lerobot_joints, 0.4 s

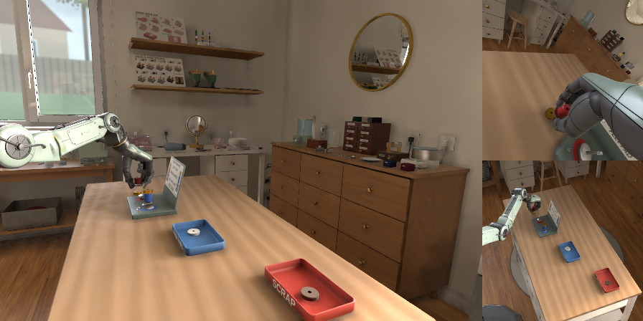R joints -76 46 56 -15 -68 24, 298 747 52, 0 -1 -100, 60 80 -1, 27, tips 19 33 148, 31 79 150, 8 79 150, -14 51 67. Torso joints 591. Base. Camera 698 -331 345, 0 98 -18, 100 0 2
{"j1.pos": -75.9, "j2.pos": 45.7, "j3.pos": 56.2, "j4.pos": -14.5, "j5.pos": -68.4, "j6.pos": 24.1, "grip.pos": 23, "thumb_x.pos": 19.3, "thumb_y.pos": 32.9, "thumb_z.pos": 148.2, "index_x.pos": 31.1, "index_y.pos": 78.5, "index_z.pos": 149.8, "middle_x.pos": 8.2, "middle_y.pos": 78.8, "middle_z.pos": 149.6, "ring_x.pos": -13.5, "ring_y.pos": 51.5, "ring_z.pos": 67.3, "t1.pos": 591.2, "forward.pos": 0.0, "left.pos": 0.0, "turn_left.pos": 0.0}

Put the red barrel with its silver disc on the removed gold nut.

{"j1.pos": -76.7, "j2.pos": 47.2, "j3.pos": 49.0, "j4.pos": -15.8, "j5.pos": -62.8, "j6.pos": 27.1, "grip.pos": 10, "thumb_x.pos": 22.4, "thumb_y.pos": 53.4, "thumb_z.pos": 142.3, "index_x.pos": 29.1, "index_y.pos": 67.9, "index_z.pos": 147.2, "middle_x.pos": 7.2, "middle_y.pos": 68.5, "middle_z.pos": 145.8, "ring_x.pos": -13.5, "ring_y.pos": 51.6, "ring_z.pos": 67.7, "t1.pos": 591.3, "forward.pos": 0.0, "left.pos": 0.0, "turn_left.pos": 0.0}
